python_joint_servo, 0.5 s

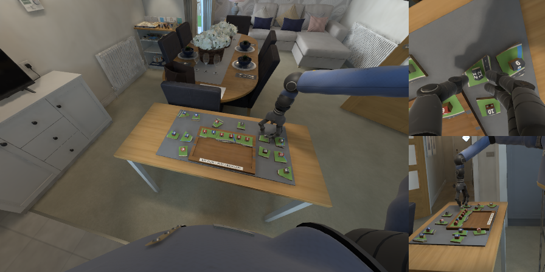R joints 102 56 -122 103 -67 1 -93, 716 -435 72, 0 0 -100, -66 -75 0, 34, tips 0 -29 177, 15 27 178, -15 27 178. Torso joints 769. Base. Camera 133 -10 759, 64 -1 -77, -2 -100 -1
arm.servo_j([1.773, 0.973, -2.134, 1.803, -1.161, 0.019, -1.617])
arm.gripper.move(0.034)
arm.move_thumb(0.000, -0.029, 0.177)
arm.move_index(0.015, 0.027, 0.178)
arm.move_middle(-0.015, 0.027, 0.178)
torso.move(0.769)
base.move(0.000, 0.000, 0.000)

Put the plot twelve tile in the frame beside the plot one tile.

arm.servo_j([1.742, 0.964, -2.141, 1.787, -1.133, 0.003, -1.621])
arm.move_thumb(0.000, -0.029, 0.176)
arm.move_index(0.015, 0.028, 0.178)
torso.move(0.775)
